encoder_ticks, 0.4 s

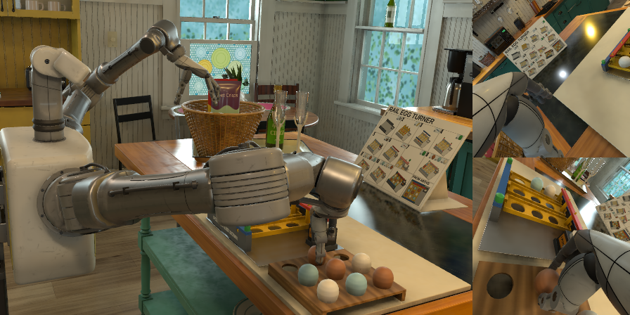R joints 97 89 -95 119 117 -43 -21, 574 -297 62, 0 0 -100, 49 87 0, 24, tips 14 22 134, 16 76 135, 6 47 79, -11 44 70. L joints 68 88 -22 117 100 -90 31, 543 360 296, 0 0 -100, -94 34 0, 104, tips 9 10 133, 25 -112 135, 6 -113 135, -11 -113 131. Torso joints 570. Base. Camera -71 -1136 561, 44 86 -27, 89 -45 4
3155,3061,969,3403,3384,1561,1811,24,14,22,134,16,76,135,6,47,79,-11,44,70,2826,3052,1799,3376,3185,1022,2406,104,9,10,133,25,-112,135,6,-113,135,-11,-113,131,570,0,0,2048

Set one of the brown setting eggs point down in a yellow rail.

3165,3066,980,3400,3395,1542,1812,7,15,36,131,18,61,131,6,47,74,-11,44,65,2825,3052,1799,3377,3185,1023,2406,104,9,10,133,25,-112,135,6,-113,135,-11,-113,131,570,0,0,2048
